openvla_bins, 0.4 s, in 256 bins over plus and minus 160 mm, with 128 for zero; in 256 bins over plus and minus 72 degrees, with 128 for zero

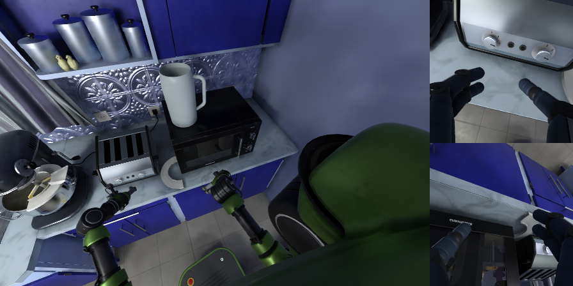R -16 202 819, -41 30 86, -62 61 -50, 85, tips 0 -52 145, 12 51 147, -12 51 147. L -456 245 789, -36 -4 93, 87 -37 32, 47, tips 0 33 146, 12 -31 147, -12 -31 147. Base. Head -30 50. Camera 1793, 0 -64 -77

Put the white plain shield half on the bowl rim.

128 128 128 128 128 128 174 128 128 128 128 128 128 128 128 128 178 106 168 141 125 139 129 128 128 128 128 128 128 128 128 128 128 128 128 128 128
